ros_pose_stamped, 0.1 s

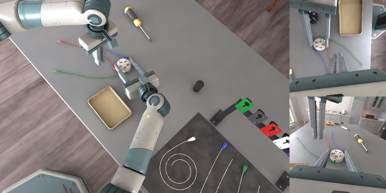R 710 337 28, 3 93 -36, 100 -3 0, 59. L 622 377 73, -7 -2 -100, -97 -23 7, 10. Camera 466 -60 853, 27 26 -93, 84 -53 10
right_pose: {position: {x: 0.7098, y: 0.3370, z: 0.0277}, orientation: {x: -0.593, y: -0.574, z: -0.406, w: 0.392}}
right_gripper: {position: 0.0586}
left_pose: {position: {x: 0.6221, y: 0.3773, z: 0.0732}, orientation: {x: 0.782, y: -0.622, z: -0.022, w: 0.029}}
left_gripper: {position: 0.0104}

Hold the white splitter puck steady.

right_pose: {position: {x: 0.7056, y: 0.3328, z: 0.0279}, orientation: {x: -0.582, y: -0.585, z: -0.398, w: 0.400}}
right_gripper: {position: 0.0448}
left_pose: {position: {x: 0.6224, y: 0.3768, z: 0.0730}, orientation: {x: 0.782, y: -0.622, z: -0.022, w: 0.029}}
